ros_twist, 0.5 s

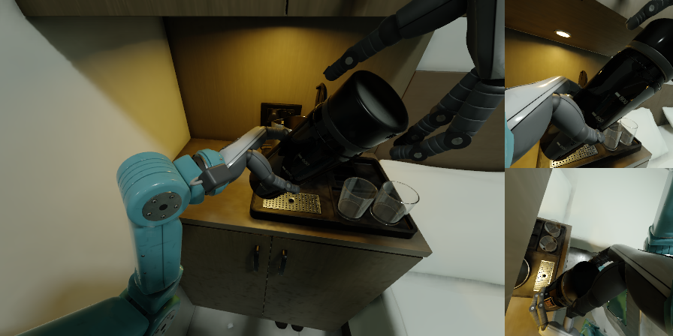R 379 -81 353, 36 44 -82, -36 -74 -56, 94, tips 15 -8 124, 21 101 125, 4 101 126. L 433 -20 225, 19 -86 -48, -94 -1 -35, 73, tips 10 -4 124, 21 -91 126, 3 -92 125. Camera 164 13 430, 77 12 -63, 16 -99 0

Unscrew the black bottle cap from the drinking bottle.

right_twist: {linear: {x: 0.001, y: 0.002, z: -0.004}, angular: {x: 0.00, y: 0.00, z: 0.00}}
right_gripper: {position: 0.090}
right_thumb: {thumb_x: 0.000, thumb_y: 0.010, thumb_z: -0.001}
right_index: {index_x: 0.000, index_y: -0.006, index_z: 0.000}
right_middle: {middle_x: 0.000, middle_y: -0.006, middle_z: 0.000}
left_twist: {linear: {x: 0.000, y: 0.000, z: 0.000}, angular: {x: 0.00, y: 0.00, z: 0.00}}
left_gripper: {position: 0.058}
left_thumb: {thumb_x: 0.000, thumb_y: 0.000, thumb_z: 0.000}
left_index: {index_x: 0.000, index_y: 0.000, index_z: 0.000}
left_middle: {middle_x: 0.000, middle_y: 0.000, middle_z: 0.000}
